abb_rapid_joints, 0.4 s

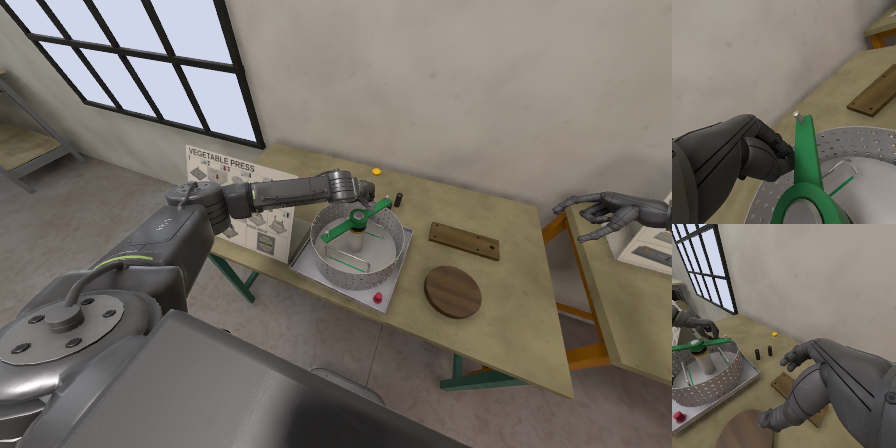R joints 72 61 -68 67 127 -68 -14, 576 -329 356, -25 59 -77, 92 38 0, 63, tips 13 2 104, 20 77 106, 5 77 105, -8 34 56, -18 33 50. L joints 62 38 -79 93 32 -49 61, 617 107 206, 15 -15 -98, -97 16 -17, 0, tips 13 -36 104, 20 -41 105, 5 -42 105, -8 -35 49, -18 -34 44. Torso joints 860. Base. Head 21 52. Camera 126 26 723, 58 22 -78, 36 -93 0
T_ROB_R: MoveAbsJ [72.4,61.3,-67.9,66.5,126.8,-68.1,-13.8], vmax, fine, tool0;
T_ROB_R: g_MoveTo 62.9;
T_ROB_R: Set_thumb [12.5,1.5,104.4];
T_ROB_R: Set_index [19.9,76.6,105.7];
T_ROB_R: Set_middle [5.1,77.4,105.2];
T_ROB_R: Set_ring [-8.1,33.7,55.7];
T_ROB_R: Set_little [-18.3,32.6,49.6];
T_ROB_L: MoveAbsJ [61.5,38.2,-78.5,92.7,31.8,-49.1,61.1], vmax, fine, tool0;
T_ROB_L: g_MoveTo 0.0;
T_ROB_L: Set_thumb [12.5,-36.3,103.6];
T_ROB_L: Set_index [20.4,-41.4,105.2];
T_ROB_L: Set_middle [5.0,-41.8,105.1];
T_ROB_L: Set_ring [-8.2,-35.3,49.0];
T_ROB_L: Set_little [-17.9,-34.2,44.4];
Set_torso [859.7];
Set_base [0.0,0.0,0.0];
Set_head [21.0,51.5];

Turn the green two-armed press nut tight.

T_ROB_R: MoveAbsJ [72.4,61.4,-67.9,66.8,126.8,-68.0,-13.7], vmax, fine, tool0;
T_ROB_R: g_MoveTo 62.5;
T_ROB_R: Set_index [19.9,76.8,105.7];
T_ROB_R: Set_middle [5.1,77.6,105.2];
T_ROB_R: Set_ring [-8.2,33.5,55.6];
T_ROB_R: Set_little [-18.1,32.8,49.4];
T_ROB_L: MoveAbsJ [55.6,38.2,-79.5,111.8,18.6,-63.9,74.5], vmax, fine, tool0;
T_ROB_L: g_MoveTo 0.2;
T_ROB_L: Set_thumb [13.9,-43.9,100.8];
T_ROB_L: Set_index [18.7,-36.7,103.4];
T_ROB_L: Set_middle [4.2,-37.2,103.0];
T_ROB_L: Set_ring [-8.3,-35.1,50.0];
T_ROB_L: Set_little [-18.0,-34.4,45.7];
Set_base [-0.1,0.0,0.0];
Set_head [20.9,51.5];
